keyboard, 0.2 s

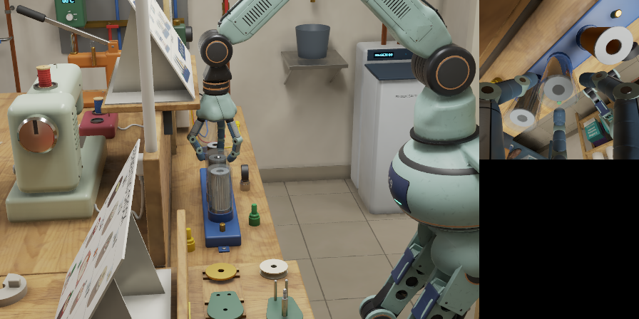R -62 619 1592, -1 100 0, 93 0 37, 61, tips 0 -40 146, 33 19 146, -33 19 146. Base. Camera 747, -1 37 93, 100 2 0

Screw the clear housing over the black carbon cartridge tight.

> z4 index 2 1 0 middle -2 1 0
